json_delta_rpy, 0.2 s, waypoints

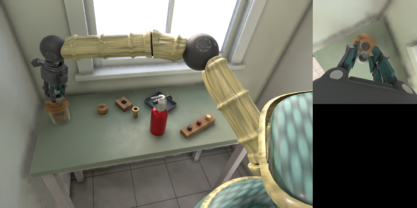R 833 294 1000, 27 18 -95, 56 -83 0, 36. Camera 76 260 1560, 63 -39 -67, -46 -88 8

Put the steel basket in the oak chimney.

{"arm": {"position": {"x": 14.0, "y": 8.2, "z": -1.2}, "grip": 0.27}}
